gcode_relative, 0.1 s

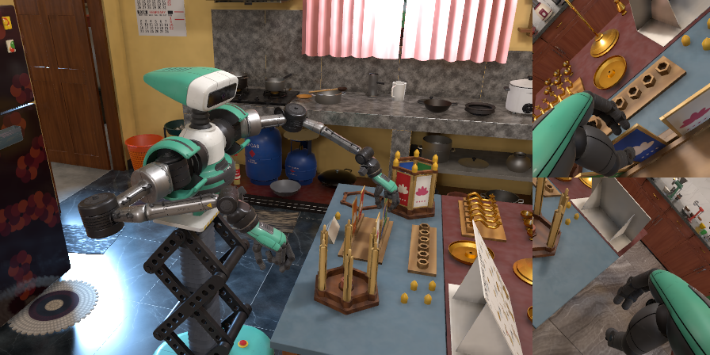R 397 -400 331, 0 0 -100, 96 26 0, 34, tips 15 22 124, 24 71 125, 6 71 125, -10 40 66, -21 39 60. L 625 343 163, -4 -1 -100, -99 10 4, 24, tips 15 -27 124, 24 -66 125, 6 -66 125, -10 -40 66, -22 -39 59. Base. Camera 713 -1379 1031, -29 87 -40, 95 31 -2

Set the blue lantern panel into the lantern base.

T1 G91 G1 X0.0 Y0.0 Z0.0 A0.0 B0.0 C0.0 S34.7
T2 G91 G1 X-0.3 Y0.1 Z-0.7
